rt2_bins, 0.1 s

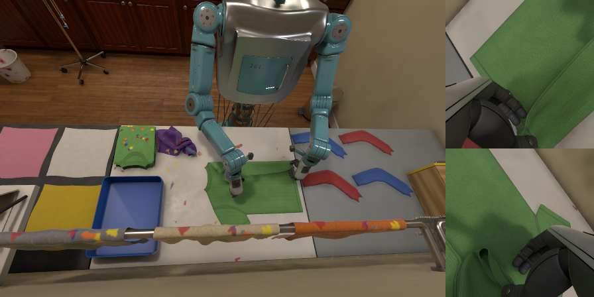R 527 -118 31, -34 -9 -94, 90 24 -35, 29, tips 15 24 124, 20 68 125, 4 68 125. L 447 179 29, -51 0 -86, -86 0 51, 28, tips 15 -25 124, 21 -69 125, 4 -68 125. Base. Camera 783 -246 905, -45 9 -89, 3 100 9

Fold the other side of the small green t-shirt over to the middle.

0 130 128 128 128 124 128 186 128 128 128 128 128 128 128 128 128 130 128 128 128 120 128 185 128 128 128 128 128 128 128 129 129 128 128 128
